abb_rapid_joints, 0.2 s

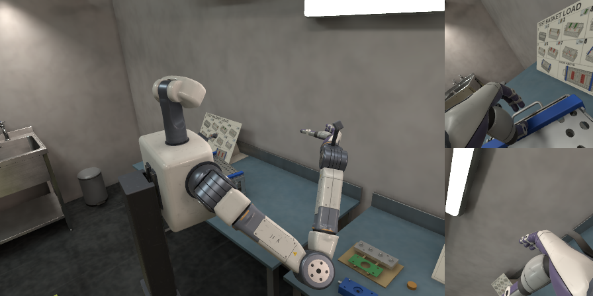R joints 35 41 -8 120 -98 51 -93, 530 -141 573, 3 100 6, 99 -3 -13, 96, tips 15 -12 123, 21 106 124, 4 106 125, -13 107 122, -28 104 102. L joints 12 37 32 70 -17 -63 60, 427 785 164, 13 28 -95, 0 -96 -29, 26, tips 15 -29 123, 24 -69 126, 6 -70 125, -10 -41 66, -21 -39 60. Torso joints 909. Base. Camera -250 -949 1013, 40 82 -41, 88 -47 -9
T_ROB_R: MoveAbsJ [35.4,41.3,-8.2,119.7,-97.9,50.5,-93.4], vmax, fine, tool0;
T_ROB_R: g_MoveTo 96.0;
T_ROB_R: Set_thumb [14.9,-12.1,123.1];
T_ROB_R: Set_index [21.1,105.7,124.2];
T_ROB_R: Set_middle [3.9,106.3,125.3];
T_ROB_R: Set_ring [-12.5,106.7,121.6];
T_ROB_R: Set_little [-28.1,104.4,102.2];
T_ROB_L: MoveAbsJ [12.2,36.6,31.5,69.7,-16.7,-63.3,59.8], vmax, fine, tool0;
T_ROB_L: g_MoveTo 25.6;
T_ROB_L: Set_thumb [14.8,-28.8,122.8];
T_ROB_L: Set_index [24.0,-69.2,125.8];
T_ROB_L: Set_middle [6.3,-69.7,125.5];
T_ROB_L: Set_ring [-9.7,-40.6,65.9];
T_ROB_L: Set_little [-21.4,-39.2,59.6];
Set_torso [908.9];
Set_base [0.0,0.0,0.0];

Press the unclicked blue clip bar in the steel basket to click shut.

T_ROB_R: MoveAbsJ [37.0,40.5,-9.9,119.3,-99.6,50.8,-92.2], vmax, fine, tool0;
T_ROB_L: MoveAbsJ [12.0,36.4,31.5,69.3,-16.4,-63.6,59.6], vmax, fine, tool0;
T_ROB_L: g_MoveTo 34.0;
T_ROB_L: Set_thumb [15.8,-19.8,125.8];
T_ROB_L: Set_index [24.0,-69.5,125.8];
T_ROB_L: Set_middle [6.3,-69.7,125.4];
T_ROB_L: Set_ring [-9.7,-40.5,65.1];
T_ROB_L: Set_little [-21.3,-39.2,59.0];
Set_torso [907.8];
Set_base [0.0,0.1,0.0];
